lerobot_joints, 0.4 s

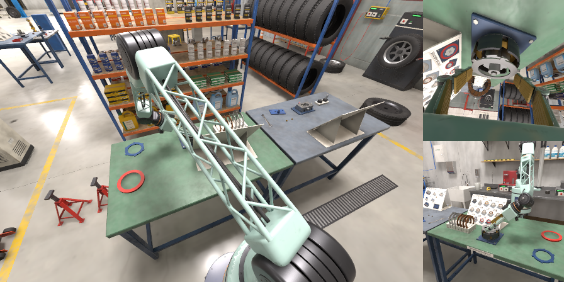R joints -16 63 85 -62 59 -38, 930 -4 966, 15 -75 -65, 98 19 0, 127. Torso joints 280. Base. Camera 55 179 1712, 66 -27 -71, -38 -93 0
{"j1.pos": -16.3, "j2.pos": 63.1, "j3.pos": 85.1, "j4.pos": -62.2, "j5.pos": 59.1, "j6.pos": -37.8, "grip.pos": 72, "t1.pos": 279.6, "forward.pos": 0.0, "left.pos": 0.0, "turn_left.pos": 0.0}

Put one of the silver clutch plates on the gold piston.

{"j1.pos": -16.5, "j2.pos": 64.3, "j3.pos": 84.9, "j4.pos": -63.4, "j5.pos": 59.3, "j6.pos": -35.9, "grip.pos": 69, "t1.pos": 279.5, "forward.pos": 0.0, "left.pos": 0.0, "turn_left.pos": 0.0}
